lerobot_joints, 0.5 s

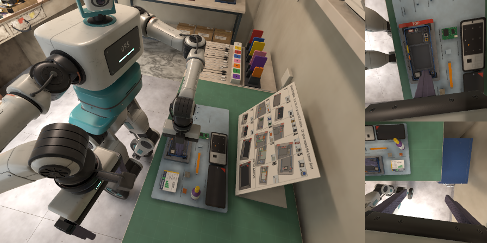R joints 44 83 -19 114 -83 116 -151, 338 -434 1014, 0 0 -100, 0 -100 0, 128. L joints 87 -10 -97 70 -91 83 2, 418 -125 841, 0 0 -100, 98 19 0, 0. Torso joints 333. Base. Camera 530 -505 1505, -18 62 -77, 93 35 6
{"right_j1.pos": 44.3, "right_j2.pos": 83.3, "right_j3.pos": -18.6, "right_j4.pos": 114.1, "right_j5.pos": -83.5, "right_j6.pos": 115.6, "right_j7.pos": -150.8, "right_grip.pos": 100, "left_j1.pos": 86.5, "left_j2.pos": -10.2, "left_j3.pos": -96.9, "left_j4.pos": 70.3, "left_j5.pos": -91.0, "left_j6.pos": 82.8, "left_j7.pos": 1.6, "left_grip.pos": 0, "t1.pos": 333.3, "forward.pos": 0.0, "left.pos": 0.0, "turn_left.pos": 0.0}

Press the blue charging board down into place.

{"right_j1.pos": 44.4, "right_j2.pos": 83.2, "right_j3.pos": -18.5, "right_j4.pos": 114.1, "right_j5.pos": -83.5, "right_j6.pos": 115.7, "right_j7.pos": -150.8, "right_grip.pos": 100, "left_j1.pos": 87.7, "left_j2.pos": -9.1, "left_j3.pos": -96.0, "left_j4.pos": 71.5, "left_j5.pos": -90.2, "left_j6.pos": 83.8, "left_j7.pos": -2.0, "left_grip.pos": 0, "t1.pos": 333.1, "forward.pos": 0.0, "left.pos": 0.0, "turn_left.pos": 0.0}
